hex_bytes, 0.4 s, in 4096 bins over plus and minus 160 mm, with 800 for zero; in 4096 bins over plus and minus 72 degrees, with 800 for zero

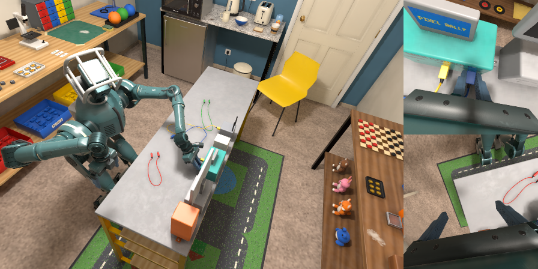R -307 899 584, 0 100 0, 38 0 93, 110. L 108 1111 818, 54 81 -23, -37 -1 -93, 20. Base. Camera 1160, 8 72 69, 99 -11 0

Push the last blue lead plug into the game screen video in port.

80080080080080080000080B7FB7F47FE804800AD2800800800
